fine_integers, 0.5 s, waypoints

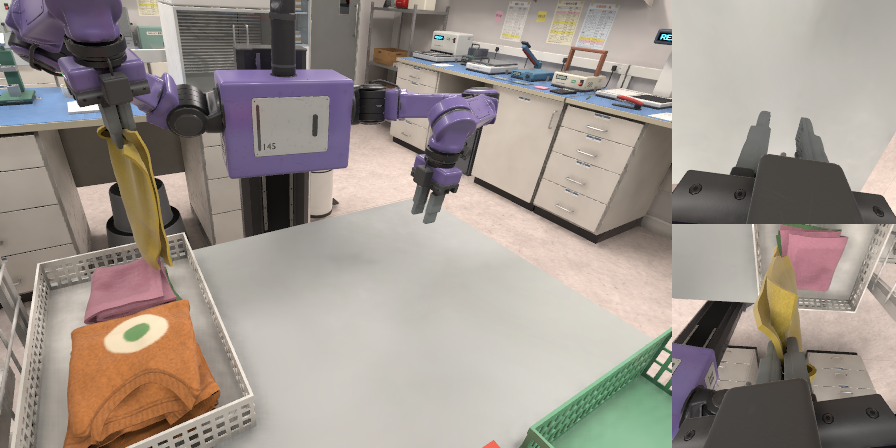R 406 -345 1113, -26 0 -96, 37 -93 -10, 7. L 449 217 916, -7 -6 -100, -98 -16 8, 30. Base. Camera 1072 -246 1319, -80 32 -51, 35 94 5
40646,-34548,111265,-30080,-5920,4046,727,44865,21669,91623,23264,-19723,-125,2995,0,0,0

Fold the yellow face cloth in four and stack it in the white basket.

42383,-34283,110486,-30068,-5966,3713,22,44863,21673,91623,23262,-19721,-121,2995,-1,0,4
